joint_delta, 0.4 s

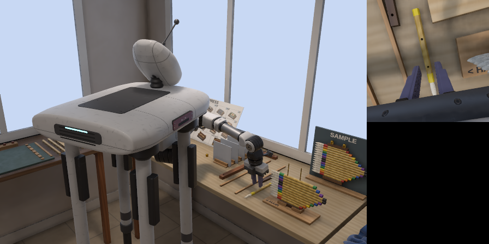R joints -11 97 94 125 98 83 -94, 529 -328 835, 19 -8 -98, -36 -93 0, 26. Torso joints 572. Base. Camera -920 -713 1665, 83 45 -33, 48 -88 -1

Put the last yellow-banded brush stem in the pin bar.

R497489522507523489497500 B500500500
